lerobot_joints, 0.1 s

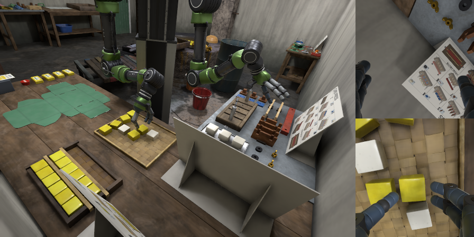R joints -45 -10 115 -41 -100 -101, 351 -46 66, 0 0 -100, -74 68 0, 47, tips 0 -33 145, 12 31 147, -12 31 147. L joints 36 1 134 -32 -110 -43, 415 548 287, 61 56 -56, -77 25 -59, 126, tips 0 75 145, 12 -74 147, -12 -74 147. Torso joints 650. Base. Camera 1061 21 622, -80 12 -58, 7 99 11
{"right_j1.pos": -45.5, "right_j2.pos": -10.1, "right_j3.pos": 115.4, "right_j4.pos": -40.7, "right_j5.pos": -100.5, "right_j6.pos": -101.4, "right_grip.pos": 37, "right_thumb_x.pos": 0.0, "right_thumb_y.pos": -32.9, "right_thumb_z.pos": 145.2, "right_index_x.pos": 11.5, "right_index_y.pos": 31.3, "right_index_z.pos": 146.6, "right_middle_x.pos": -11.5, "right_middle_y.pos": 31.2, "right_middle_z.pos": 146.8, "left_j1.pos": 36.0, "left_j2.pos": 1.0, "left_j3.pos": 134.3, "left_j4.pos": -31.7, "left_j5.pos": -110.2, "left_j6.pos": -42.5, "left_grip.pos": 100, "left_thumb_x.pos": 0.0, "left_thumb_y.pos": 75.2, "left_thumb_z.pos": 145.4, "left_index_x.pos": 11.5, "left_index_y.pos": -74.0, "left_index_z.pos": 146.5, "left_middle_x.pos": -11.5, "left_middle_y.pos": -74.0, "left_middle_z.pos": 146.5, "t1.pos": 649.8, "forward.pos": 0.0, "left.pos": 0.0, "turn_left.pos": 0.0}

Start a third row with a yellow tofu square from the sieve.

{"right_j1.pos": -45.7, "right_j2.pos": -10.4, "right_j3.pos": 113.1, "right_j4.pos": -40.5, "right_j5.pos": -98.7, "right_j6.pos": -99.5, "right_grip.pos": 38, "right_thumb_x.pos": 0.0, "right_thumb_y.pos": -32.4, "right_thumb_z.pos": 145.2, "right_index_x.pos": 11.5, "right_index_y.pos": 30.9, "right_index_z.pos": 146.7, "right_middle_x.pos": -11.5, "right_middle_y.pos": 30.7, "right_middle_z.pos": 146.8, "left_j1.pos": 36.0, "left_j2.pos": 1.0, "left_j3.pos": 134.3, "left_j4.pos": -31.7, "left_j5.pos": -110.2, "left_j6.pos": -42.5, "left_grip.pos": 100, "left_thumb_x.pos": 0.0, "left_thumb_y.pos": 75.2, "left_thumb_z.pos": 145.4, "left_index_x.pos": 11.5, "left_index_y.pos": -74.1, "left_index_z.pos": 146.5, "left_middle_x.pos": -11.5, "left_middle_y.pos": -74.1, "left_middle_z.pos": 146.5, "t1.pos": 649.8, "forward.pos": -0.1, "left.pos": -0.1, "turn_left.pos": 0.0}
